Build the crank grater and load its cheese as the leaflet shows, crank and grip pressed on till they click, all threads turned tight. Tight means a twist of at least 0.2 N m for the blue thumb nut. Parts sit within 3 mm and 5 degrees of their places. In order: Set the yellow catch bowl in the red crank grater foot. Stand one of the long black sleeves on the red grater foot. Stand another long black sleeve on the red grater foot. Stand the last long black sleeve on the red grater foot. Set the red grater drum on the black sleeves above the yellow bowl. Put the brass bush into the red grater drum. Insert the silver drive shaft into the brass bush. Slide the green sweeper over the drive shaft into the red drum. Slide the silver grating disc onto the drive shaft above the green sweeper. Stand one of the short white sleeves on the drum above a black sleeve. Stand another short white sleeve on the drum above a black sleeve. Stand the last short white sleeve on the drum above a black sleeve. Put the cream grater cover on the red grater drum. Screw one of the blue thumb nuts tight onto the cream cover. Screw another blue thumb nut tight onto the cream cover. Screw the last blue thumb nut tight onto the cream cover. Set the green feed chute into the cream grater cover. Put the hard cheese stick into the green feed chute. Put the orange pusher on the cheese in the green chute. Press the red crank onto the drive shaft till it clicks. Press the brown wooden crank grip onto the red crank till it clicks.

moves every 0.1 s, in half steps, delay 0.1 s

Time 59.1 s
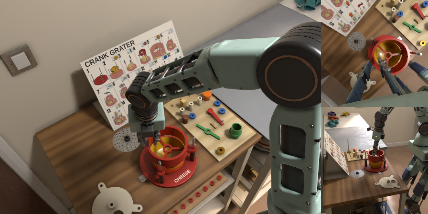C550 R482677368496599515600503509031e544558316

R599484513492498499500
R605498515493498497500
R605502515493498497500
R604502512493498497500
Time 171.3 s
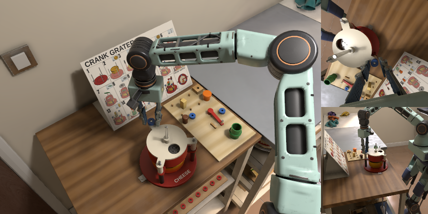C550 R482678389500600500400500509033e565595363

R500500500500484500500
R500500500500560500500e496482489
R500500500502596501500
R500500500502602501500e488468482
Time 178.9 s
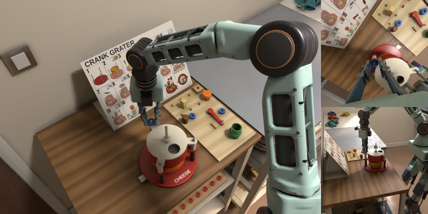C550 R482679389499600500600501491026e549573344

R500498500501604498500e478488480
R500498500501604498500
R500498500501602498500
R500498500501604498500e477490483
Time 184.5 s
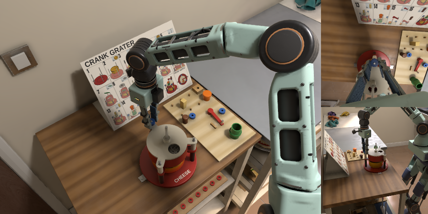C550 R482679389500600500564500577025e555579351

R500498500503602499500
R500498500503604499500e478482475
R500498500503602499500
R500498500501602498500
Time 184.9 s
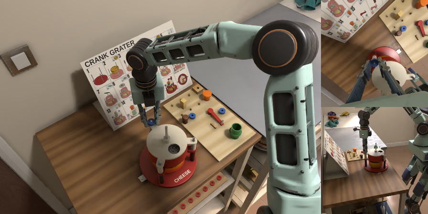C550 R482679389500600500598500519025e551574346

R500498500501600498500
R500498500501574498500
R500498500501550498500e491494492
R500498500501536498500
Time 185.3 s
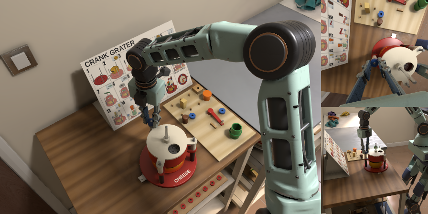C550 R482679389500600500586500450025e546571341

R500498500501534498500
R500498500501534498500
R500498500500538500500
R500498500500562500500
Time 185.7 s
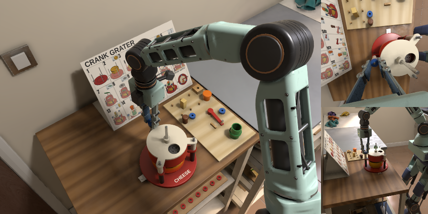C550 R482679389500600501573500431025e544571340

R500498500501590498500e484494487
R500498500501602498500
R500498500500596500500
R500498500502560501500
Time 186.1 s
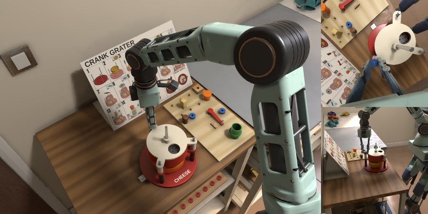C550 R482680389500600500513500401025e541569337

hold
hold
R500496500500500500500
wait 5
R500494500
hold
hold
R500494500500458500510
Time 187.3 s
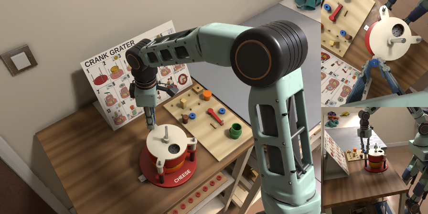C550 R482680389500600500495500400025e539569336

R500494500500414500508e520506515
R500494500500396500500
R503496499498396499500
R501502498498396499500
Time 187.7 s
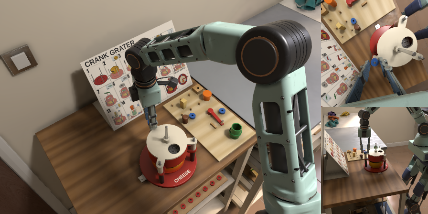C550 R482679389500600501535501406034e542569338

R500502500498396499500e525514524
R501502498498396499500
R500502500499396502500
R500500500499398502500e525514524
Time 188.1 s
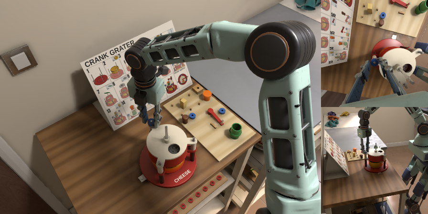C550 R482679389501600501594500467033e547572342

R500500500498396499500
R500502500498398499500
R500502500498398499500e525522524
R501500498500398500500
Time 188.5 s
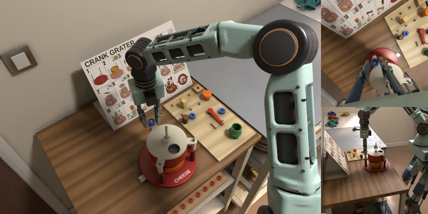C550 R482679389500600501591500542033e552575347

R500500500500396500500
R500500500498398499500e523528527
R500500500498396499500
R502502501497398501500
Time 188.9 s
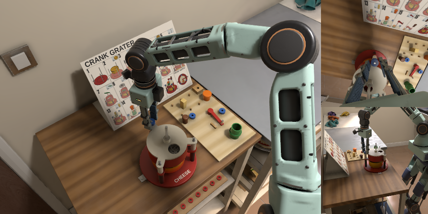C550 R482679389500600501544499590033e557580352

R498500499497396501500e521530527
R498500499500398500500
R500500500500398500500e518532523
R500500500500396500500
